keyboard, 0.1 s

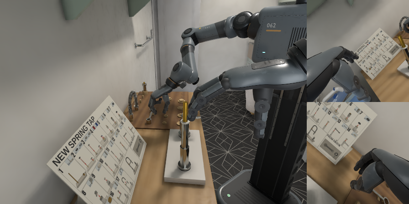R 5 426 801, -3 100 -5, -100 -3 -1, 27, tips 17 24 124, 25 67 125, 6 67 124, -13 40 67. L 127 183 299, -24 97 10, 89 26 -38, 96, tips 17 13 122, 29 -106 123, 6 -107 125, -18 -107 121. Base. Camera 570, -3 42 91, 100 6 0

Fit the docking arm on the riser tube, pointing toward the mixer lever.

R> a7 f10 w19 e1 j1 x1 thumb 0 7 0
